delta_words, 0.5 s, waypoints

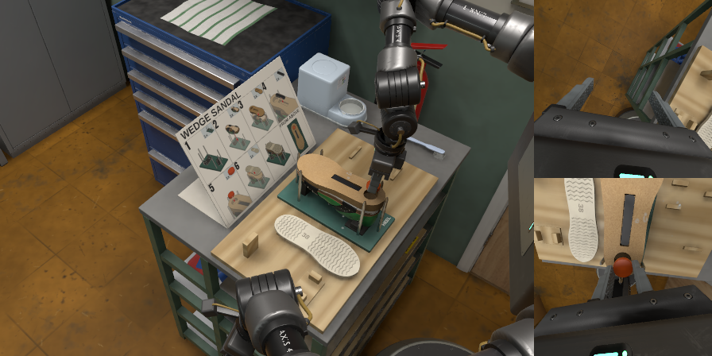R 257 903 798, -9 100 0, 33 3 94, 32. L -71 929 410, -36 92 16, 40 0 92, 98. Base. Camera 1096, 0 74 67, 100 0 0

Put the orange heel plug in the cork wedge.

R left 2 down 25 near 2 cw 1 close 32 B500500500
